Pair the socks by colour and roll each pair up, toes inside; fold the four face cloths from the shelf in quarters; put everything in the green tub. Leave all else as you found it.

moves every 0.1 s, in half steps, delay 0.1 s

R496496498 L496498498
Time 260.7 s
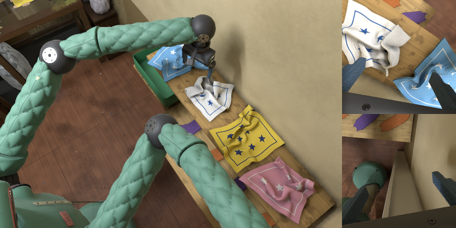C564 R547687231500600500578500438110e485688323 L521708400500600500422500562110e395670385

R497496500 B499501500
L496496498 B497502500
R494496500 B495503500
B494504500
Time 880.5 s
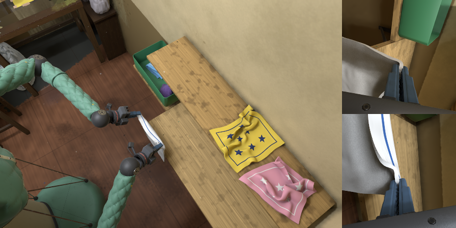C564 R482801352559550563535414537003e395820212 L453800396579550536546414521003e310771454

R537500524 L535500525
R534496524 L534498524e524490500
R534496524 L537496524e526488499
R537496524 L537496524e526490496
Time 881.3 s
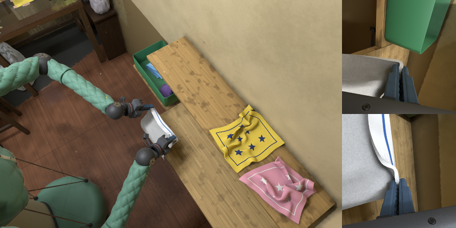C564 R498801363559550563535414537003e406818225 L469801407579550536546414521003e318768454

R534496521 L531496521
R530496519 L530496519
R527496519 L528496518
R526496517e516494531 L526496517
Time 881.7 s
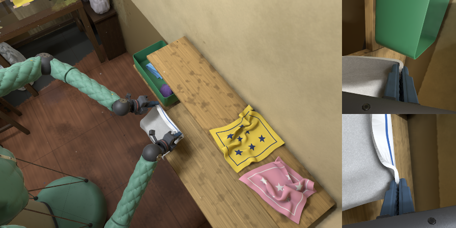C564 R506802368559551563535414537003e412815231 L477801412579550535546414521003e323766453

R520496514 L522496516
R515496511 L515496511
R511494506 L508496506
R505496503 L505496503
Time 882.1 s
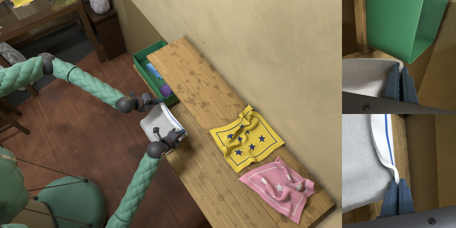C564 R510801370559550563535414537003e414815234 L481801415579550536546414521003e325765453

hold
hold
hold
hold
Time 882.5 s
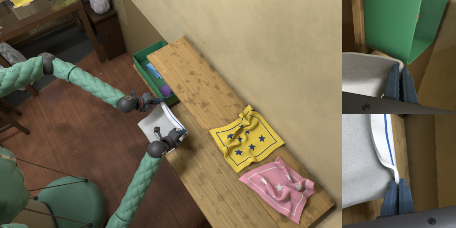C564 R510801371559550563535414537003e415814235 L481800415579550536546414521003e326765453

hold
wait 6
R499500498 L499500498
R496504498 L496504498
R495508497 L493510495
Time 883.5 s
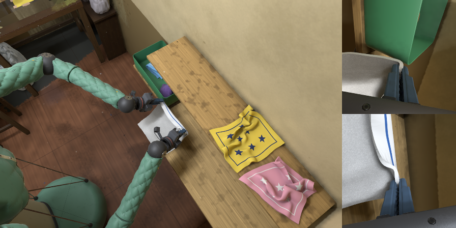C564 R510802371559550563535414537003e414815234 L481801415579550536546414521003e326766453

R493510495 L490514495
R489514494 L489516494
R488518492 L489518494e503506495
R488518492 L488520492
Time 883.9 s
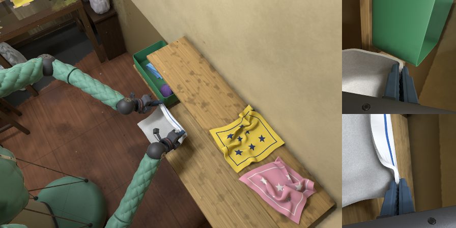C564 R509805370559551563535414537003e413815233 L480805414579550536546414521003e324767452

R488518492 L488520492
R485516492 L487518491
R485516492 L487516491
R484512490 L484514490
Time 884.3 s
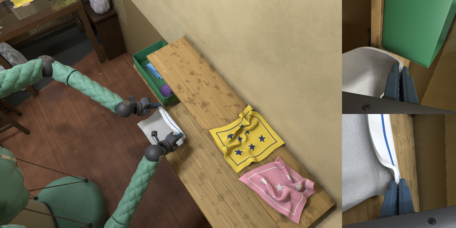C564 R506809368559551563535414537003e410817231 L477809412579550536546414521003e323769452

R482510489 L482512489
R480508486502500499500 L480508486
R478508484e481510493 L478508484502500499500
R474508483 L474508483
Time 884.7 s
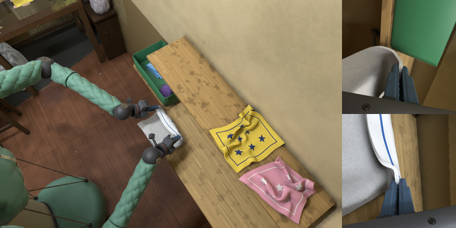C564 R503812366560550563534413536003e407818228 L474812410579550536546414521003e321771451

R473508484502500499500 L472510482
R472506482 L472506482500500497500
R474506483502500499500 L473506484
R474508483502500499500 L474508483500500497500
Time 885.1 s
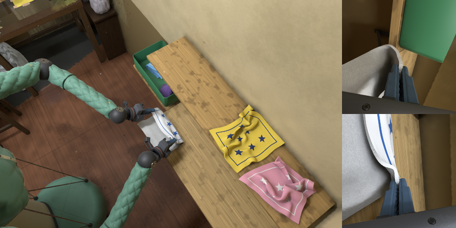C564 R497814362560549564534413535003e401820224 L468814406580549536544413520003e317774450

R476506484502500496500 L476506484502500496500e492508497
R474506483502500496500 L476506484
R477506483505500496500 L476506484502500496500
R474506483505500496500 L474506483503500495500
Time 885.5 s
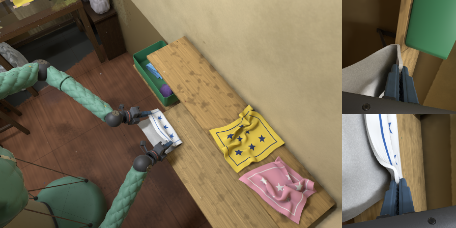C564 R492816359561546564532411534003e396822219 L463816403581547536543412520003e314776450

R474506483506500495500e465510490 L474506483505500493500
R473506484506500495500 L474504483503500492500
R473506484508500493500 L474506483503500492500
R477504486506500492500 L477504486503500492500
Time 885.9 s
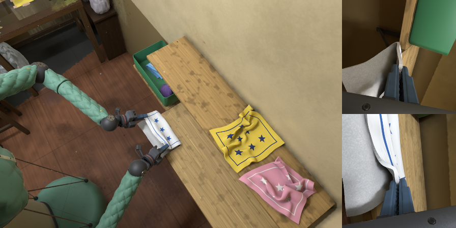C564 R487818355562541566528409530003e388823215 L458818399583542537538409517003e309779449

R481502487505500493500 L481502487503500492500
R487500491505500496500 L485502492502500493500
R491500492 L489500494502500496500
R495500497502500499500
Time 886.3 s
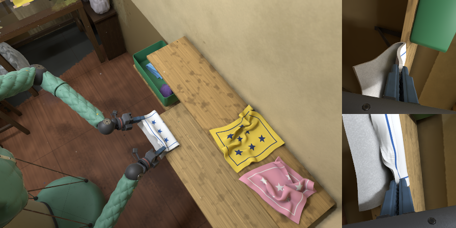C564 R484819353564537568525407527003e382825212 L454819397585537538533407516003e305782447

hold
hold
hold
R497496497502500499500 L497498497502500499500
R496498495 L495498497
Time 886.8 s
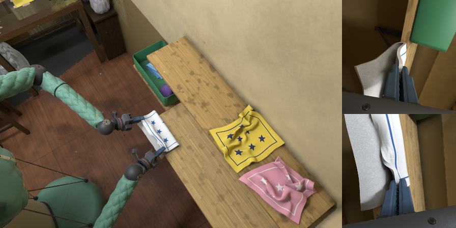C564 R483819353564536568525407526003e381825211 L454819397585536538533407515003e305783447

R491500492502500499500 L492500494500500497500
R489500491503500497500 L488500492500500497500
R487502488 L487502491502500496500
R487502488503500497500 L487502491e500504497
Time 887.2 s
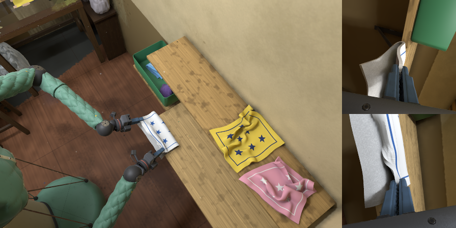C564 R482820351564535568524406525003e379825210 L452820396585535538532406515003e304784447

R485504486503500497500 L485504489502498496500e500504497
R487502488503500497500 L485502489e498506494
R488502489503500497500 L487502491502500496500
R490502488 L488502492
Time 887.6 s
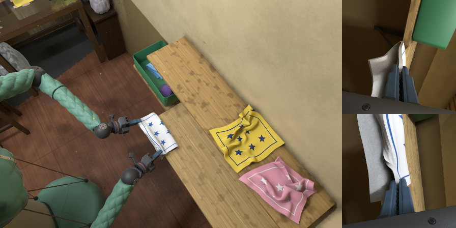C564 R479820349565532569522405524003e376825207 L450821394586533539530406514003e302785446

R492502491502502499500 L492502494
R495498494 L495500497502500499500
R497498497500500497500 L496498498
R497498497
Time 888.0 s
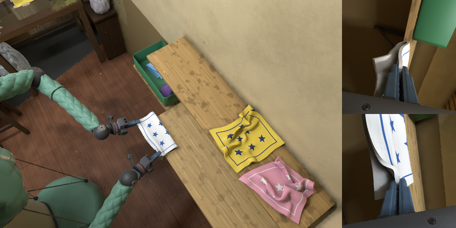C564 R478821347565531569521405523003e373825206 L448822393586531539529405513003e301786445

hold
hold
hold
Le515486508
Le530468522
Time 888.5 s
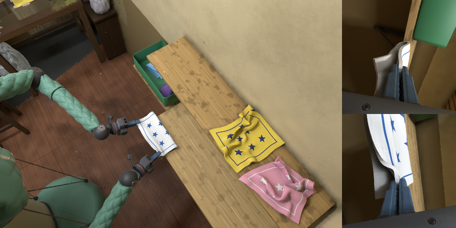C564 R478821347565531569521405523003e373825206 L448822393586531539529405513003e302785446

Le539456527
Le542452527
L499496498e543448526
Le544450523
